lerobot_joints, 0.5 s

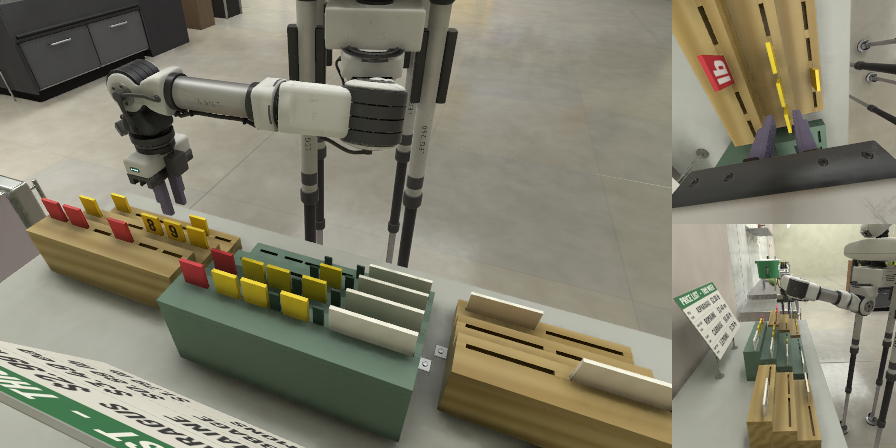R joints -4 107 85 108 72 89 3, 525 -368 172, 0 0 -100, -95 31 0, 25. Torso joints 649. Base. Camera 1110 -39 623, -77 -3 -64, -5 100 1
{"j1.pos": -4.0, "j2.pos": 107.1, "j3.pos": 85.0, "j4.pos": 108.1, "j5.pos": 72.1, "j6.pos": 89.3, "j7.pos": 3.4, "grip.pos": 23, "t1.pos": 649.2, "forward.pos": 0.0, "left.pos": 0.0, "turn_left.pos": 0.0}

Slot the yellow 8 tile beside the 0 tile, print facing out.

{"j1.pos": 8.2, "j2.pos": 103.8, "j3.pos": 91.8, "j4.pos": 100.6, "j5.pos": 76.9, "j6.pos": 85.5, "j7.pos": 0.0, "grip.pos": 23, "t1.pos": 649.2, "forward.pos": -0.1, "left.pos": 0.2, "turn_left.pos": 0.0}
